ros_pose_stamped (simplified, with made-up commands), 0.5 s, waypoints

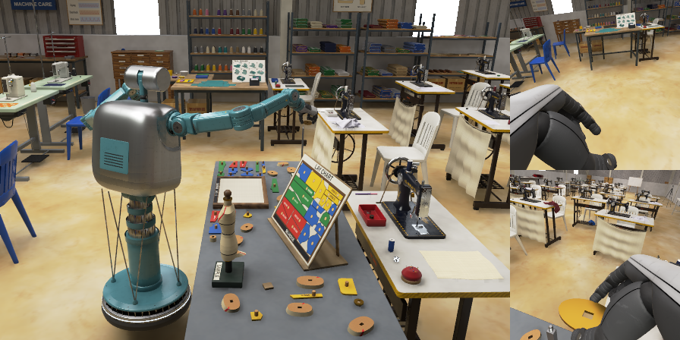R 511 -682 337, 50 27 -82, 48 -87 1, 25, tips 15 18 124, 15 72 126, 6 45 63. L 538 371 283, 45 -34 -82, -64 -76 -3, 18, tips 15 -24 124, 15 -70 125, 7 -43 74. Base. Camera -1559 -1513 854, 83 45 -33, 48 -88 1
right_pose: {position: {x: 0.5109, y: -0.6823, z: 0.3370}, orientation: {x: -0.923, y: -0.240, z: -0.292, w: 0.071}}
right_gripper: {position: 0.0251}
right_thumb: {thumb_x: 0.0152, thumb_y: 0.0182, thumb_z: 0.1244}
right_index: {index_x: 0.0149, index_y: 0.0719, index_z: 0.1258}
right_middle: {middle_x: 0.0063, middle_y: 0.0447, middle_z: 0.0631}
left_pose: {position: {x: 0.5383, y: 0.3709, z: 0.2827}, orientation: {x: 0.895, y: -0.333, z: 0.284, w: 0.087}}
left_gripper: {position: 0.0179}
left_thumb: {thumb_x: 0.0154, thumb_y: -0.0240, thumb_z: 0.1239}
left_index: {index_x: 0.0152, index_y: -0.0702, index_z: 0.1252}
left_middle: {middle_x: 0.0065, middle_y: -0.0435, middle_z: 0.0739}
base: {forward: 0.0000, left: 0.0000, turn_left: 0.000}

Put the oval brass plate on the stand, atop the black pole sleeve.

right_pose: {position: {x: 0.5430, y: -0.6450, z: 0.3100}, orientation: {x: -0.923, y: -0.236, z: -0.298, w: 0.065}}
right_gripper: {position: 0.0098}
right_thumb: {thumb_x: 0.0163, thumb_y: 0.0311, thumb_z: 0.1224}
right_index: {index_x: 0.0164, index_y: 0.0594, index_z: 0.1234}
right_middle: {middle_x: 0.0063, middle_y: 0.0447, middle_z: 0.0630}
left_pose: {position: {x: 0.5384, y: 0.3710, z: 0.2826}, orientation: {x: 0.895, y: -0.333, z: 0.284, w: 0.087}}
left_index: {index_x: 0.0151, index_y: -0.0701, index_z: 0.1252}
left_middle: {middle_x: 0.0065, middle_y: -0.0436, middle_z: 0.0741}
base: {forward: -0.0001, left: -0.0001, turn_left: 0.000}
